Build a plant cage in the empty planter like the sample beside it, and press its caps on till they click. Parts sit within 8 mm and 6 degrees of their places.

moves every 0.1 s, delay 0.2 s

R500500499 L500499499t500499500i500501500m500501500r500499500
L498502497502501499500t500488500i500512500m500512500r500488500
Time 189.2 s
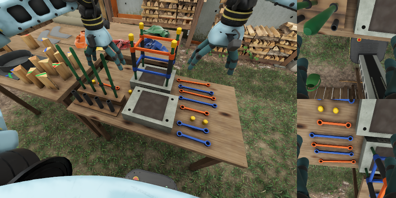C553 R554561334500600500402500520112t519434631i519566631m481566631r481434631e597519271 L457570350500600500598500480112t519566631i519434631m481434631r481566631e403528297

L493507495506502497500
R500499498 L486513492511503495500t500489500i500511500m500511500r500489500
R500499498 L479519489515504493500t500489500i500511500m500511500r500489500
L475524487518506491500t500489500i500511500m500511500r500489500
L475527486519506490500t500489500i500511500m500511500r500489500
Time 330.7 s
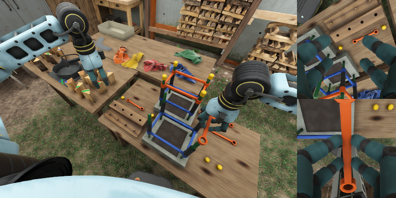C553 R558599297500600500584500446007t519489630i519512630m481513631r481490631e621547254 L449583338500600500454500589040t519528631i519472631m481472631r481528631e391546291

R501514500501502500500
R501519500
R501521500m500486494
R500529499
R500537498
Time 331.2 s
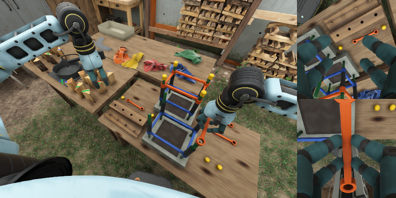C553 R558606298500600501583500444007t519489630i519512630m481513631r481490631e621550254 L449583338500600500454500589040t519528631i519472631m481472631r481528631e391546291

R500540498
R500539498
R500531499
R500522499
R500511499
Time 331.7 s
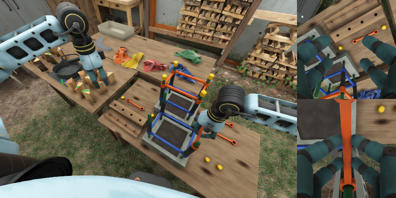C553 R558622298500600500583500444007t519489630i519512630m481513631r481490631e620556254 L449583338500600500454500589040t519528631i519472631m481472631r481528631e391546291

hold
hold
hold
Rt500503499i500494498m500493497r500506498 L500508500500503500500t500495500i500505500m500505500r500495500
R500497499t500499500i500499500m500500499r500501500 L500518501500506500500
R500489499t500498500i500502500m500502500r500498500 L500531503500510500500t500495500i500505500m500505500r500495500
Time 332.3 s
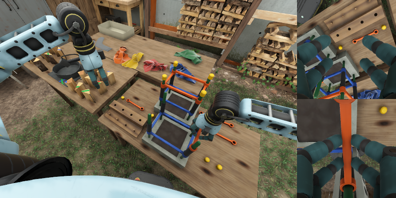C553 R558624298500600501583500444007t519489630i519512630m481513631r481489631e620557255 L449584339500600500455500589039t519527631i519472631m481473631r481527631e391547291

R500478499t500496500i500504500m500504500r500496500 L501541505500513500500t500498500i500502500m500502500r500498500
R500463499t500494500i500507500m500506500r500491500 L501549506500515500500t500496499i500506499m500506499r500494499
R502453499t500494500 L501553506501516500500t500498500i500503500m500503500r500498500
R511448502t500496501 L501551505501516500500t500495499i500507498m500507498r500493498
R523450507 L501545504501514500500t500501500i500500501m500499500r500501500
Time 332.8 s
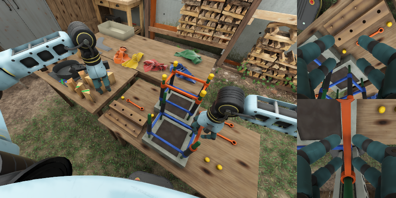C553 R558616298500600501583501444018t519483630i519517631m481518631r481483631e621553254 L450600341500600499470501595026t519521631i519479631m481479631r481521631e392552292

R536456511 L501534503501511500500t500501501i500499501m500499501r500501501
R544462515t500499500 L501523502501508500500t500501501i500498501r500502501
R549465516 L500512500i500499500
R549467516
R547469515 L500501499
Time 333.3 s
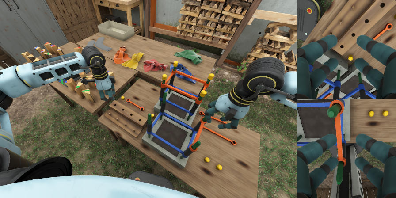C553 R571596302500600501583501444024t519480631i519520631m481520631r481479631e624548246 L450616343500600500488500599024t519521631i519480631m481480631r481520631e393556292

R542472514
R532478511
R522484507
R512492503
hold
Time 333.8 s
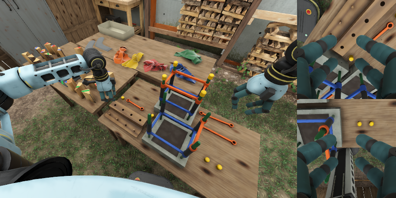C553 R589584309499600501583501444025t519479631i519520631m481520631r481479631e625546243 L450617343500600500489500599024t519520631i519480631m481479631r481520631e392556292

hold
R500499499
hold
B501500500
B507497500
B517493500
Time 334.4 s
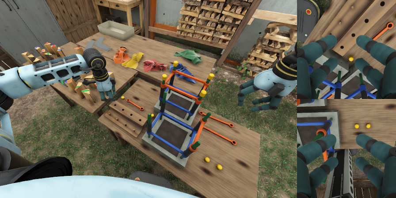C553 R591582309500600501583500444025t519479631i519520631m481520631r481479631e625545243 L450617343500600500489500599024t519520631i519480631m481479631r481520631e392556292

B529488501
B539485501
B545482501
R502502502499500500500 B547481500
B544482501
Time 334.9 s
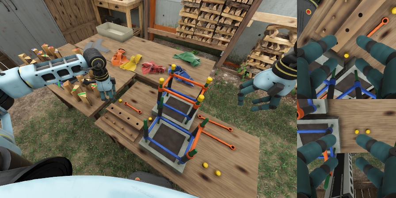C553 R591582310500600501583500444025t519479631i519520631m481520631r481479631e627546247 L450617344500600500489500599024t519520631i519480631m481479631r481520631e395556296

R499498495 B538485501
B529489500
B517494500
hold
hold
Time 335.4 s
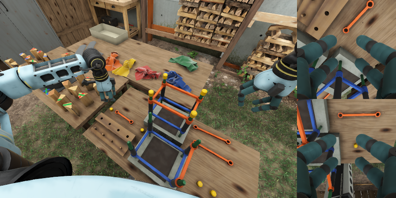C553 R590583308500600500583500444025t519479631i519520631m481520631r481479631e624545242 L449617342500600500489500599024t519520631i519480631m481479631r481520631e391556291

hold
hold
hold
hold
hold
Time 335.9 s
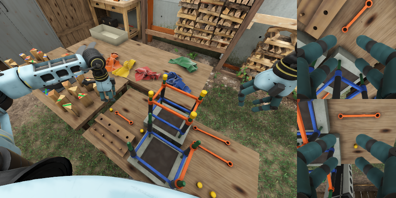C553 R591582310501600500583500444025t519479631i519520631m481520631r481479631e625545244 L450617343500600500489500599024t519520631i519480631m481479631r481520631e393556293

hold
hold
hold
hold
hold
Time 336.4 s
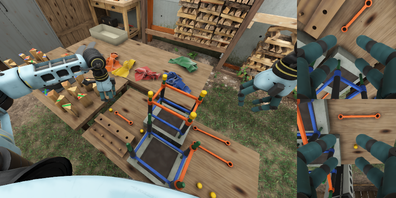C553 R591582309500600500583500444025t519479631i519520631m481520631r481479631e625545243 L450617343500600500489500599024t519520631i519480631m481479631r481520631e392556292

L500511501500504500500
L500524503500508500500
L501542505500513500500
L502554508500516500500
L502563509501519500500
